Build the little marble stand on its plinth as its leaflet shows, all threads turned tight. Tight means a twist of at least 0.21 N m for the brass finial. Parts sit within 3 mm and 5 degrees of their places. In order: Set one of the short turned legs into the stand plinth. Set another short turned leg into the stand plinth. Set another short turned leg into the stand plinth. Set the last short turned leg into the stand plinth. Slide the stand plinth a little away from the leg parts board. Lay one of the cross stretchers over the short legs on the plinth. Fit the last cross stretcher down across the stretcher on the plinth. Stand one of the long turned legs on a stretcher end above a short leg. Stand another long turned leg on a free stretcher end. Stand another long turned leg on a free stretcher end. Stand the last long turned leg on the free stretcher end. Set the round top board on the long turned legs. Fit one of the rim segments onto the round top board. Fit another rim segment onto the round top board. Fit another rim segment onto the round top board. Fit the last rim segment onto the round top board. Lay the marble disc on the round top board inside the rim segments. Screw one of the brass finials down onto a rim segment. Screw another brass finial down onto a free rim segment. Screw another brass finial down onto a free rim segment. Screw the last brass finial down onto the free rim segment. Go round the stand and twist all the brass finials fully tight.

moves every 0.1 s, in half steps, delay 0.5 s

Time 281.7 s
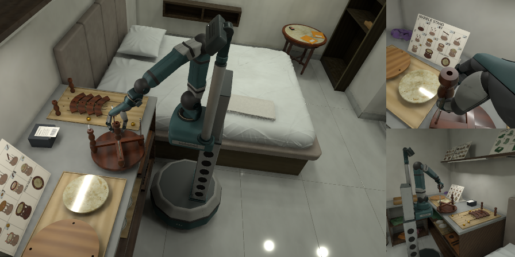C545 R436738476504588453400500493027t515524624i524567626m506566625e529659554

R500504498
R500506500
R500508500
R500510500
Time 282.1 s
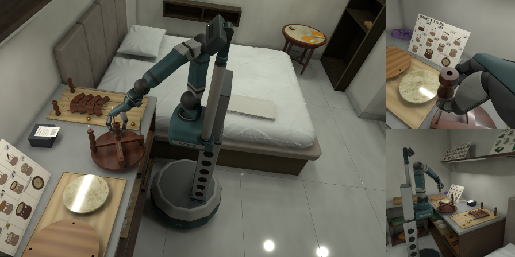C545 R436738475504588453400500492027t515524624i524567626m506566625e528659554

R500510500
R500508502
R500508502
R500508500
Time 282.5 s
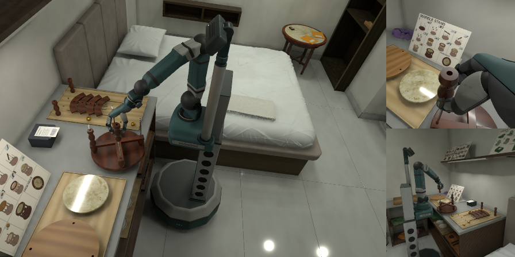C545 R437739475504588453400500492027t515524624i524567626m506566625e528659553

R498508500
hold
R500502500
hold
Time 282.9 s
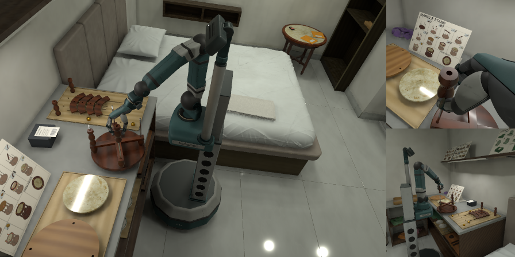C545 R437741475504588453400500492027t515524624i524567626m506566625e527659553

hold
R500508502
R501518504t500511497i500494498m500496499
R501536504
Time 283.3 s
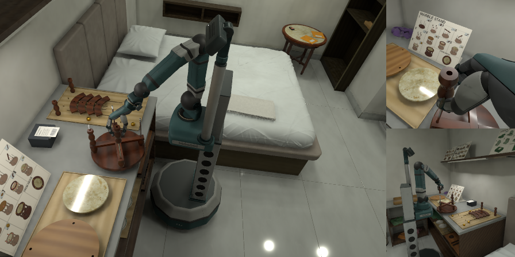C545 R436742475504588453400500492027t515524624i524567626m506566625e527659552

R499552504500502500500
R498572502
R498586502
R500590502
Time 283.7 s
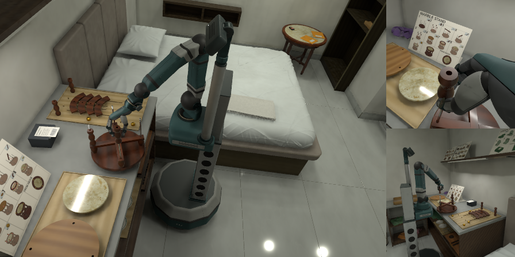C545 R437744475504588453400500492027t515524624i524567626m506566625e526659552

R500584500
R500566500
R500550502
R500532502t502510499m499495499
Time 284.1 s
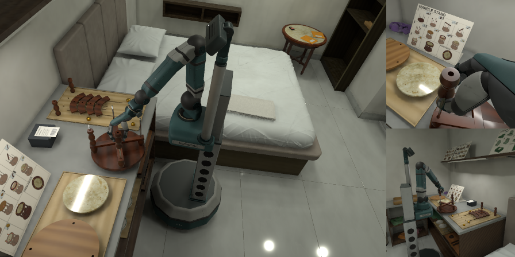C545 R436758476504588453400500493027t514525624i525567625m506567625e519659547

R500520500t501507499i499495499m500496499
R500510500t500503500i500498500m500499500
Rt500499500i500501500m501501500
Rt500497500i500503500m500503500
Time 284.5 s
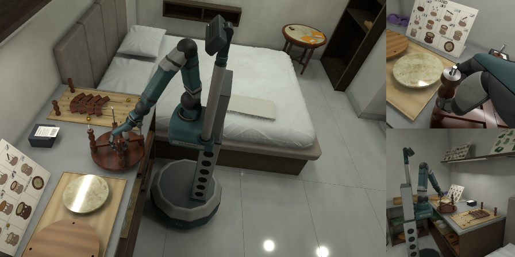C545 R436773476504588453400501493027t514525624i525567625m506567625e509660539

Rt500495500i500505500m500505500
Rt500489500i499512500m500513499
Rt500492500i499510500m500511499
Rt501495500m500507500
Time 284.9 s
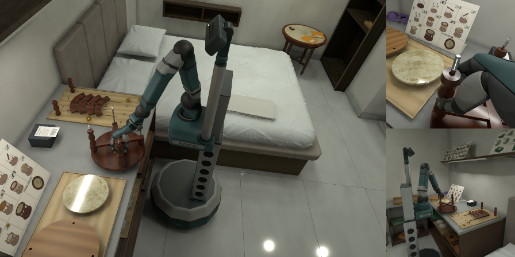C545 R436775476504588453400500493029t514524624i525568626m506568626e507661538

Rm500501500
hold
hold
hold
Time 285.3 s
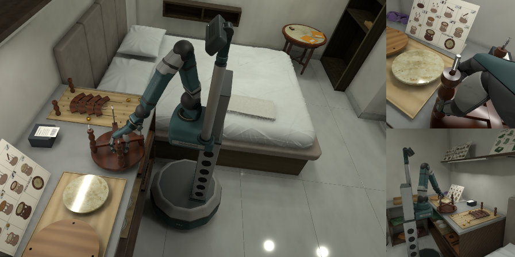C545 R436776476504588453400500493050t514515624i524579625m506580625e507661538

R501492506
R500480512500502500500
R500458518500504500500
R499440522500504500500
R497416523500504502500
R491406523502504502500
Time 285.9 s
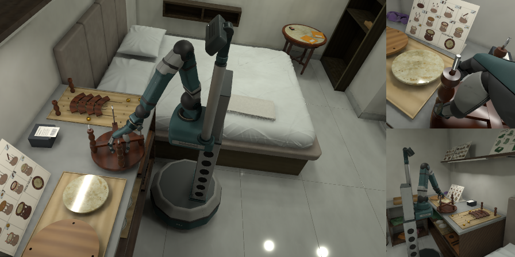C545 R436775476504588453400500493051t515514624i524580625m506580625e507661538

R468422535506504503500
R440454550513504506500
R419490559517502510500
R412512564520500511500
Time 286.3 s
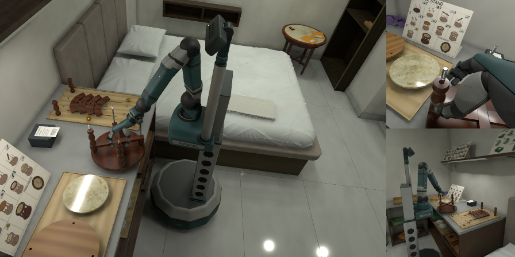C545 R436763480502588453400500496051t515514624i524580625m506580625e517659546

R412522566522500511500
R410526569521498509500
R411528571521498509500
R411528571521498507500
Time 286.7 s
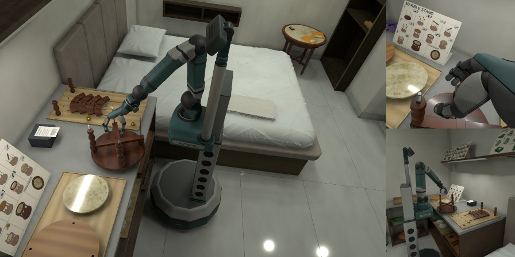C545 R426752490497592460400496498051t515514624i524580625m506580625e521659549

R411530571523496507500
R410532569523494507500
R412534568523494507500
R412534568521494507500
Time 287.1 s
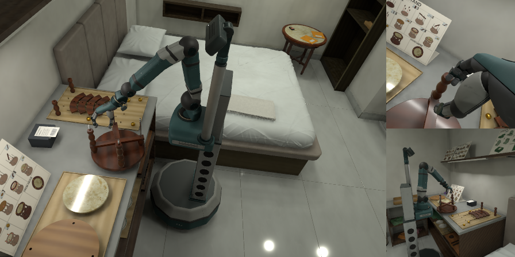C545 R405758505491597476401489495051t515514624i524580625m506580625e509660545

R412534568521492505500
R412534568523492505500
R412534568523490505500
R412534566523490503500
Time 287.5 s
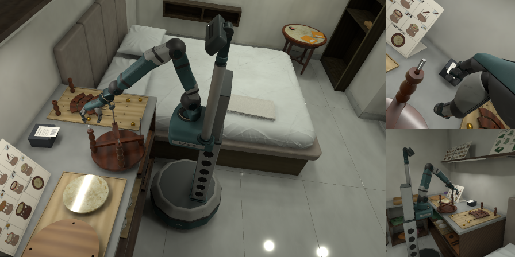C545 R389764517488599489401487490051t515514624i524580625m506580625e493664544

R412534566523488503500
R414536566523488503500
R414536566523488503500
R414536564523488503500
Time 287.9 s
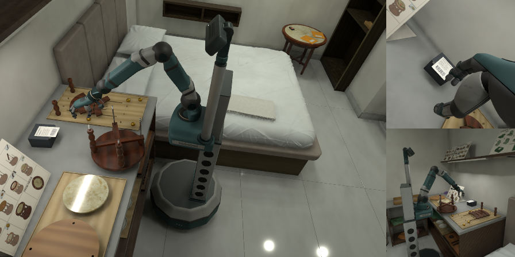C545 R371770530486599504403487482051t515514624i524580625m506580625e478672545

R412536564523486503500
R414536564522486501500
R416536564522486501500
R418534562520486501500
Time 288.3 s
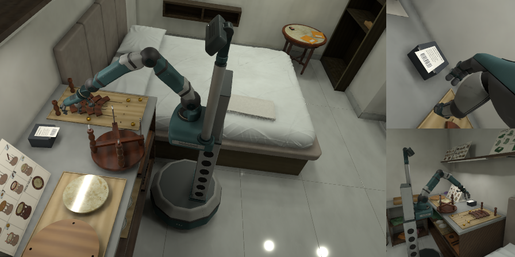C545 R351778546484597520405490471051t515514624i524580625m506580625e464683548

R427530554518488502500
R439526545516490502500
R458518532512492502500
R474512518508494501500
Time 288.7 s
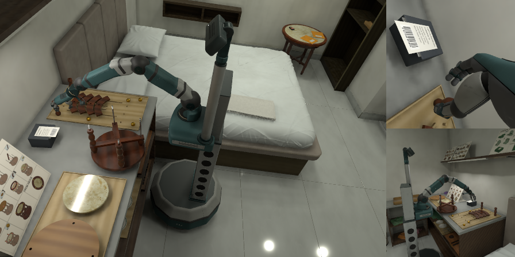C545 R333785559482592533408496461051t515514624i524580625m506580625e451699552

R487506508
hold
hold
hold
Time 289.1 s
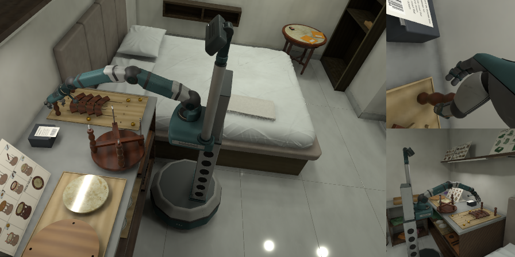C545 R322789567479589540411500455051t515514624i524580625m506580625e443717556

R498504502
R497512506
R496526513500502500500
R492534517
